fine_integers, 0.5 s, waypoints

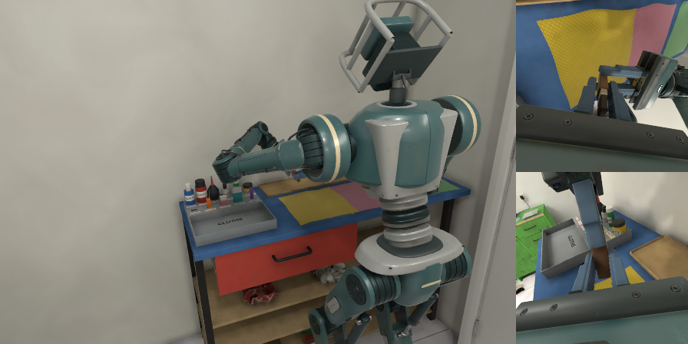R 465 100 127, 34 90 -27, 93 -36 -1, 21. L 473 121 150, -20 -53 -82, -29 -77 57, 19. Base. Camera -745 644 685, 88 -28 -37, -33 -94 -6
46491,10002,12692,-17053,-11657,-12920,2117,47286,12104,15010,25000,-4538,-1380,1917,0,0,0

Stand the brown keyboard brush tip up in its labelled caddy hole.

46488,10002,12697,-17052,-11657,-12922,1745,47284,12105,15009,24989,-4545,-1360,903,15,-1,2
